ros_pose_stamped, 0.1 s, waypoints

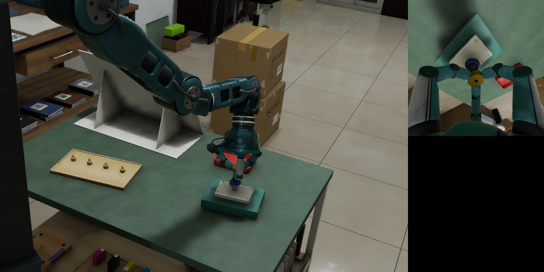R 562 80 105, 13 16 -98, 59 78 20, 23, tips 0 -19 133, 17 10 135, -18 10 135. Base. Camera -297 -812 871, 56 68 -47, 80 -60 7
pose: {position: {x: 0.5622, y: 0.0798, z: 0.1052}, orientation: {x: 0.315, y: 0.943, z: 0.096, w: 0.035}}
gripper: {position: 0.0235}
thumb: {thumb_x: 0.0000, thumb_y: -0.0194, thumb_z: 0.1334}
index: {index_x: 0.0175, index_y: 0.0101, index_z: 0.1353}
middle: {middle_x: -0.0178, middle_y: 0.0103, middle_z: 0.1351}
base: {forward: 0.0000, left: 0.0000, turn_left: 0.000}

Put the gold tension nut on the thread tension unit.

pose: {position: {x: 0.5638, y: 0.0786, z: 0.1052}, orientation: {x: 0.631, y: 0.769, z: 0.079, w: 0.067}}
gripper: {position: 0.0096}
thumb: {thumb_x: 0.0000, thumb_y: -0.0153, thumb_z: 0.1320}
index: {index_x: 0.0101, index_y: 0.0056, index_z: 0.1299}
middle: {middle_x: -0.0088, middle_y: 0.0052, middle_z: 0.1289}
base: {forward: 0.0001, left: 0.0000, turn_left: 0.001}
